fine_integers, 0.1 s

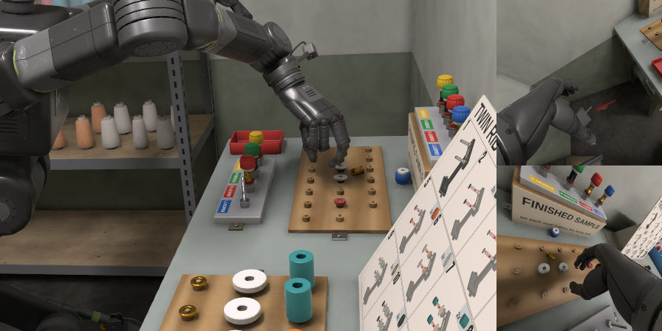R 593 -252 63, 1 -3 -100, 65 -76 3, 34, tips 15 23 124, 24 71 125, 7 71 125, -10 40 66, -21 40 59. L 468 252 196, 0 0 -100, -100 0 0, 96, tips 15 12 123, 21 -106 124, 4 -106 125, -13 -107 122, -28 -104 102. Base. Camera 363 -1309 508, 8 92 -39, 99 -12 -7
59345,-25208,6277,29163,10709,38,3351,1499,2278,12388,2409,7146,12523,670,7113,12504,-995,3984,6588,-2108,3954,5910,46805,25245,19596,22196,-22186,-5,9600,1510,1201,12308,2107,-10566,12423,401,-10619,12530,-1251,-10691,12154,-2811,-10438,10221,0,0,0

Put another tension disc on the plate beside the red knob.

61598,-25202,5172,26366,16578,229,3314,1514,2281,12384,2407,7151,12521,676,7098,12553,-1001,3976,6578,-2081,3957,5923,46802,25263,19578,22202,-22183,-21,9600,1510,1202,12308,2107,-10566,12423,401,-10619,12530,-1251,-10691,12154,-2811,-10438,10221,-11,-11,2
